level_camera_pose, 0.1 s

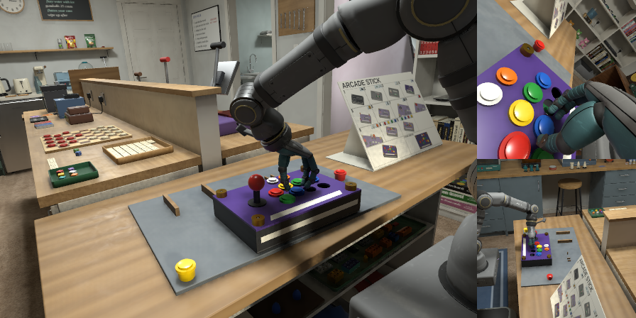R 111 271 618, 0 100 -1, 94 0 35, 32, tips 12 17 105, 20 61 106, 6 62 105. Base. Camera 358, -2 31 95, 100 6 0
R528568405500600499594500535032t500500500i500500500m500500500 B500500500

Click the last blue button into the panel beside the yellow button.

R527567405500600499594500535020t500505500i500494500m500495500
